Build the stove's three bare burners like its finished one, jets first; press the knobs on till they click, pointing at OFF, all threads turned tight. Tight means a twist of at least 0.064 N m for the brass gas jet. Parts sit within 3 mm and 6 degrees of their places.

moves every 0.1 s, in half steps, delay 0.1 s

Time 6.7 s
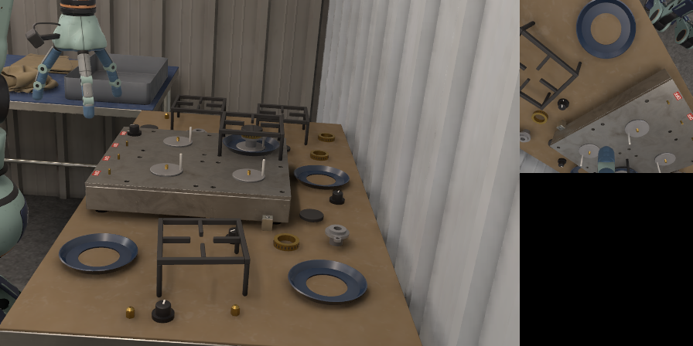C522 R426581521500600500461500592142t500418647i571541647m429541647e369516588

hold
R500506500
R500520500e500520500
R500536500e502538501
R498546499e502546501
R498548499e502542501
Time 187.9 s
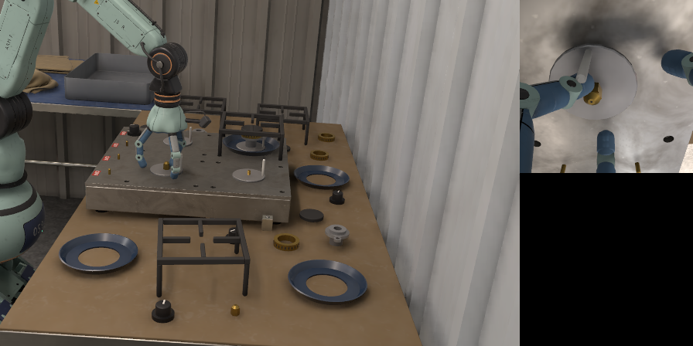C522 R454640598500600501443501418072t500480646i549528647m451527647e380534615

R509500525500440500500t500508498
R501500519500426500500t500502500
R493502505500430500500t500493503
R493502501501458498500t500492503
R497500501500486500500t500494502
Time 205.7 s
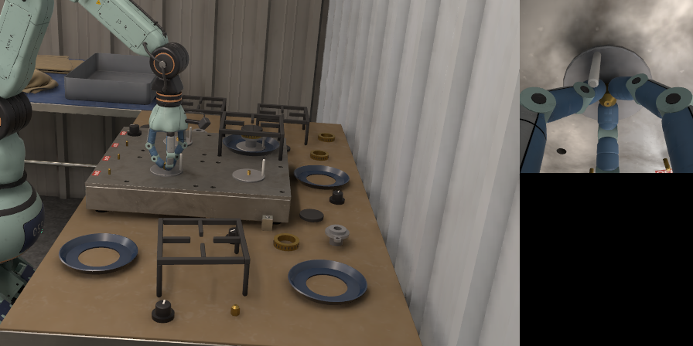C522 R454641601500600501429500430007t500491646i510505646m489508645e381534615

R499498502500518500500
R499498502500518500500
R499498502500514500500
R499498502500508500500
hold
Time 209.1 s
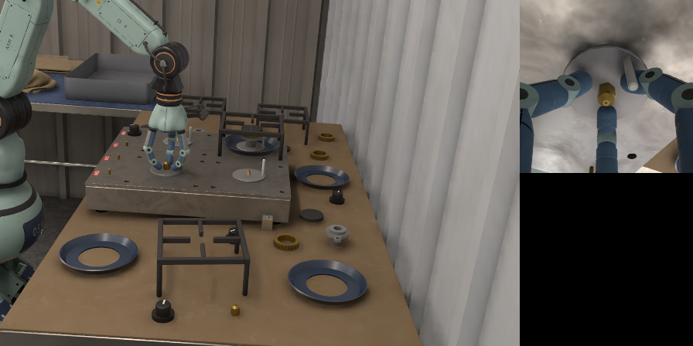C522 R454641601500600500496500400028t500478647i519511647m481511647e381534615

Ri515509502m485508502
Ri515509500m485509500
Ri515509499m486508499
Ri514508498m486508498
Rm488507498
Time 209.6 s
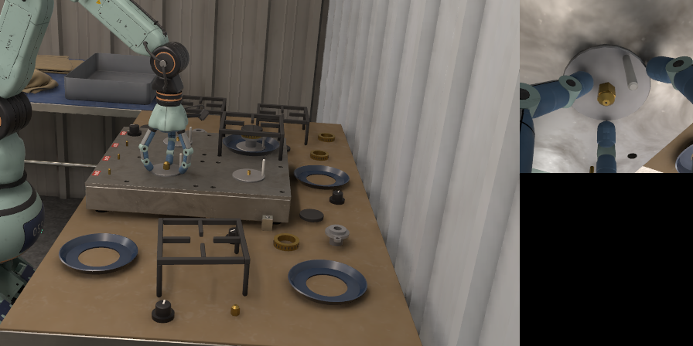C522 R454641601500600500496500400060t500479647i541524648m460523648e381534615

Ri504502499m494503499
Rm499501500
hold
hold
R495500502500452500500
R490498501500402500500
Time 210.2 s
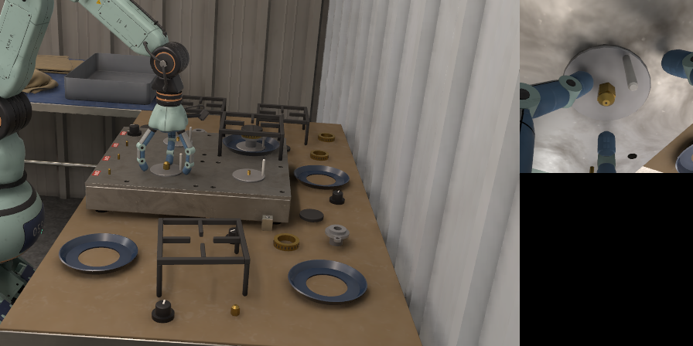C522 R454641601500600500496500400073t500479647i549528646m451529647e381534615

R490498497501386498500
R494498490501386498500
R499500486500386500500
R506500485500394500500
R519500490500436500500
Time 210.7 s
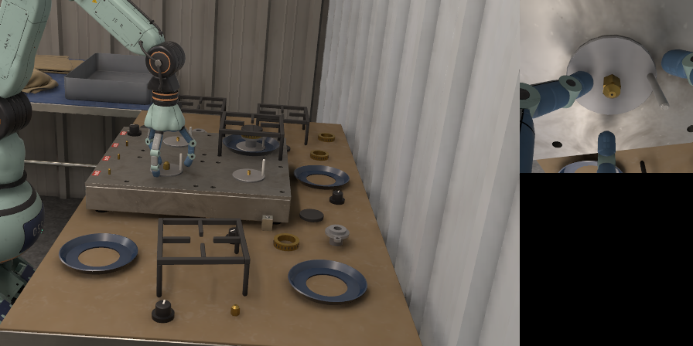C522 R452640599500600500583500444073t500479647i549528646m451529647e379533615

R528500495500484500500
R517502498499538502500
R501500498500580500500t500502499
R496500503498598499500t500507498
R496500503498600499500t500510496
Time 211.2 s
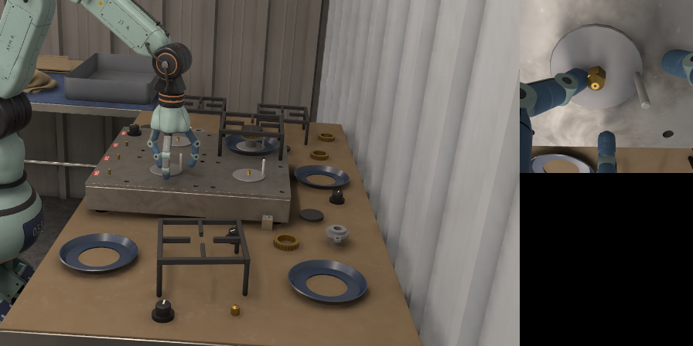C522 R455640598499600500582501443076t500475648i549528646m451529647e382534614

R499500502500600500500t500513495
R503500499501600498500t500514494
R502500497498602499500t500514494
R499498493498602499500
R500500491498602499500
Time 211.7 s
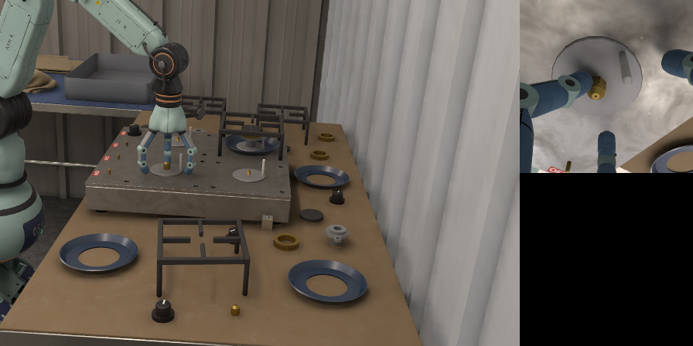C522 R454641599499600500503500400073t500479646i549528646m451529647e381534615

R498500487500594500500t500512496
R493500492500558500500t500509497
R495500497500516500500t500507498
R502500513500474500500t500506499
R509500525500440500500t500505499
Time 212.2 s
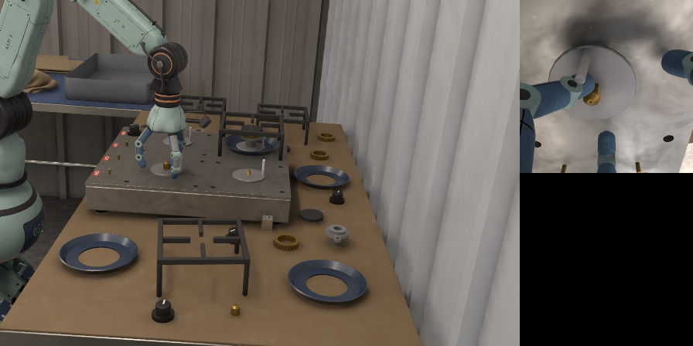C522 R454640598500600501444501417072t500480646i549528646m451529647e381534615

R503502520500426500500t500501500
R494502506500430500500t500495501
R493502501500456500500
Rt500496501
hold
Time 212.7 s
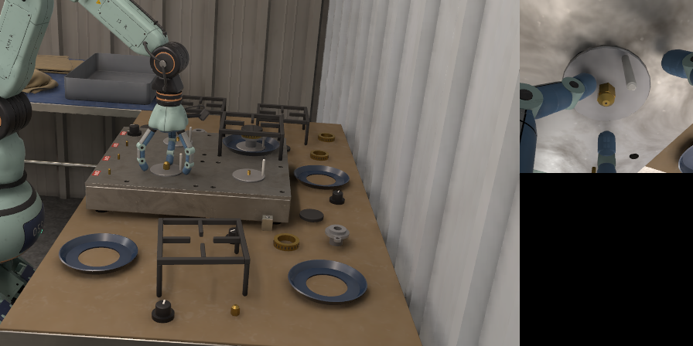C522 R454641601500600500495500400072t500481646i549528646m451529647e381534615

hold
Rt500498500i491495500m508495500
Rt500498500i494497501m507496501
Ri494497501m507496501
Ri495497501m506496501
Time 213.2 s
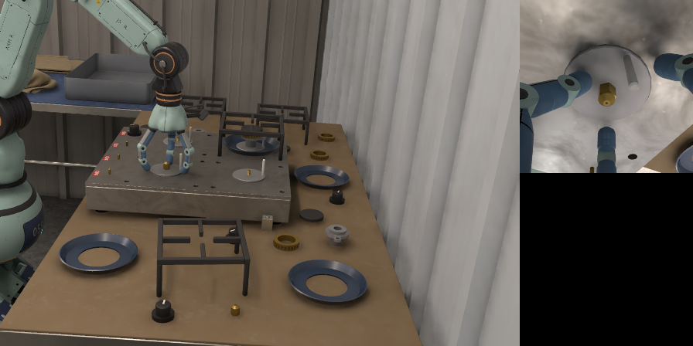C522 R454641601500600500496500400065t500478647i543525647m457525647e381534615

Ri494497501m506496501
Ri494497501m506496500
Ri494497500m507496500
Ri494496500m507496500
Ri494496500m507496500
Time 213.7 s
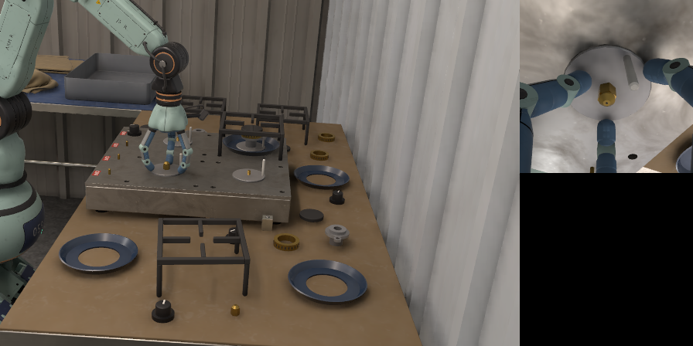C522 R454641601500600500496500400053t500478647i535520648m465520648e381534615

R500500500i494496500m507496499
Ri494497500
Ri494497499
Rt500505500i493496499m502499499
Ri493496499
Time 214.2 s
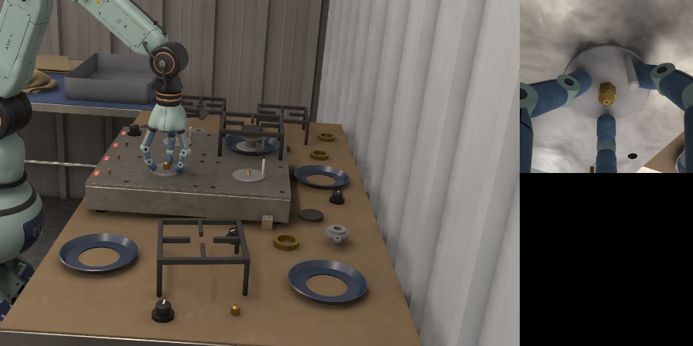C522 R454641601500600500496500400041t500478647i526515647m471517647e381534615

Rt500506500i494497499
Rt500506500i495497500
Rt500505500i495497500
Rt500506500i496497500
Rt500504500i495497500
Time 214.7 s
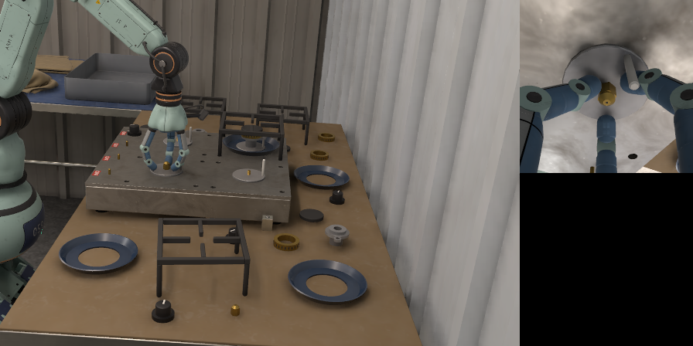C522 R454641601500600500496500400030t500487647i518510647m470517647e380534615

Rt500500499i495497500
Ri495497500
Ri495497499
Ri495497500
Ri497499500
Rt500510495i488494493m514492495
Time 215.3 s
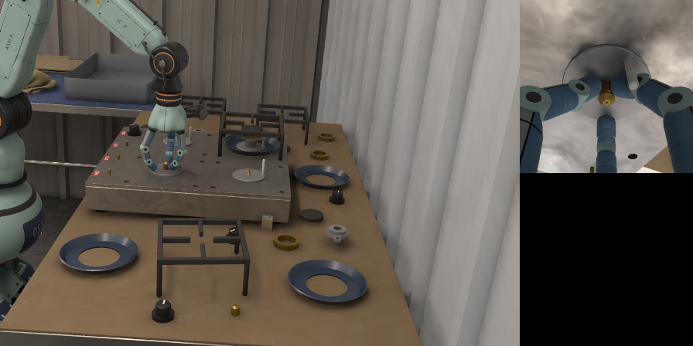C522 R454641601500600500496500400025t500486647i511506647m470517647e380534615

Rt500516492i481489487m522488491
Rt500516491i480488485m521488491
Rt500517490i478486483m515491492
Rt500520488i475484479m514491492
Rt500522485i472483475m517490489
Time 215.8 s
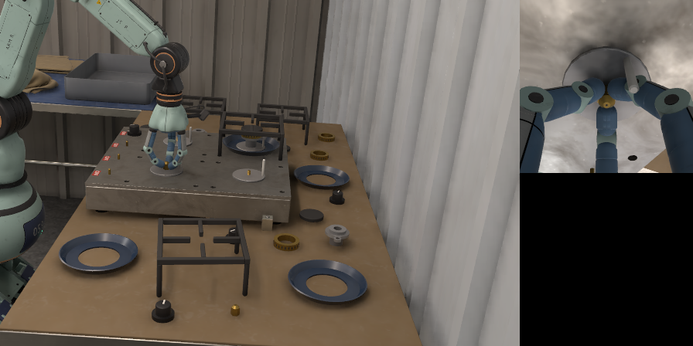C522 R454641601500600500496500400008t500490645i508505645m486509641e381534615

Rt500525483i470482472m520488487
Rt500527480i468480468m523486483
Rt500527481
R495498497500508500500
R495498497500514500500i468482470
R494498499499518502500
R494498499499518502500t500525482i471491476m523483482
R495500497500518500500t500527482i469494477m522478481
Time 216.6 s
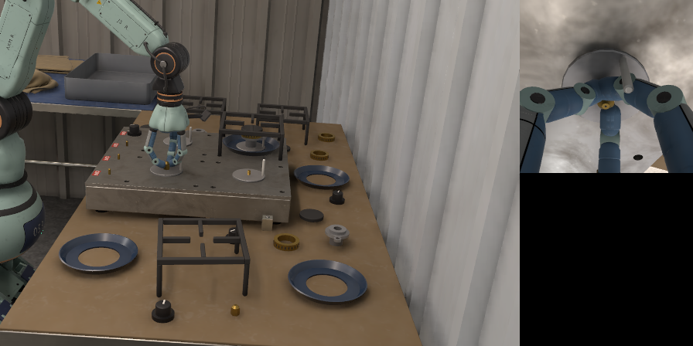C522 R455641601500600500486500401006t500492644i506495642m488512641e381534615

R497500496500518500500
R497500496500518500500t500528481i468491473m518476482
R497500496500518500500
R497502496499518502500t500529480i467491471m518475482
R497502496499518502500
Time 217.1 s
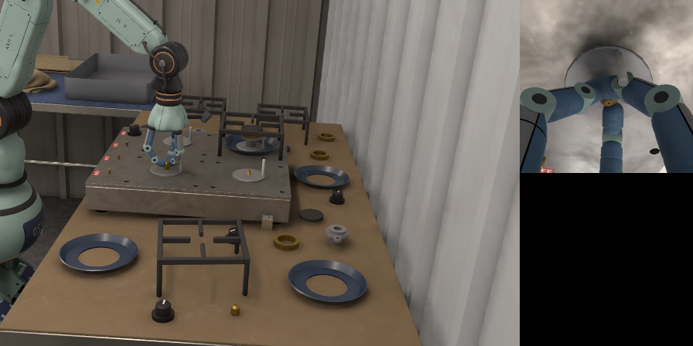C522 R454641601500600500470501405005t500492645i506493642m491512641e380533615

R499502497500520500500
R499502497500520500500t500530478i466491471m518477481
R500502496500518500500m518475481
R500502496500518500500m518477481
R499502497500518500500
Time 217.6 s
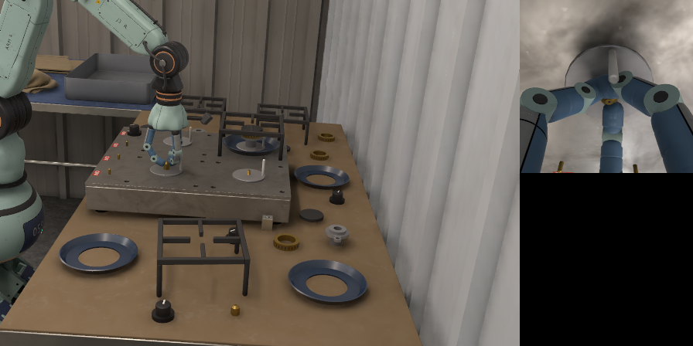C522 R454640601500600500454500411006t500491646i507493642m492511640e380534615

R499502497500518500500
R499502497500520500500t500531478
R500504496500518500500m517475481
R500504496500518500500m517477482
R499502497500518500500
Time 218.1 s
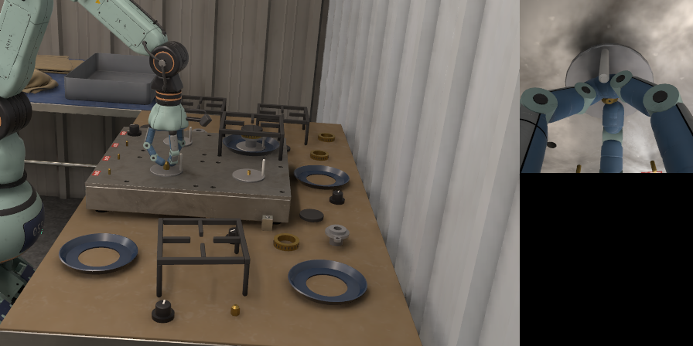C522 R454640601500600501439501421006t500491646i507492642m492511640e380533615

R499502497499520502500
R502504497499520502500i465492470
R502504497500518500500m517477482
R500504496500518500500m517475481
R500504496500520500500i465492470m516474481
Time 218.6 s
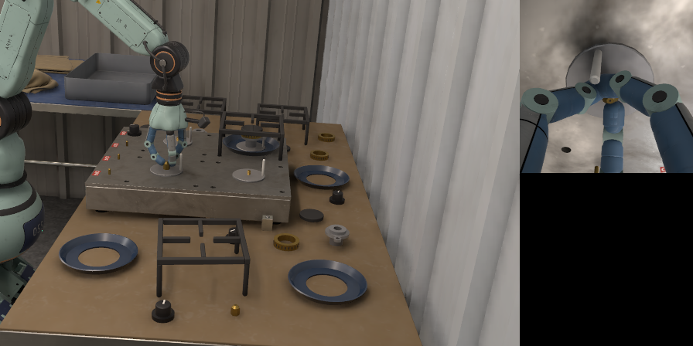C522 R454640601500600501426500432006t500492646i507492642m493512640e381534615

R500504496500518500500m517476481
R500504496500510500500
Rm517476482
Rt500531477
Ri465492470m516474481
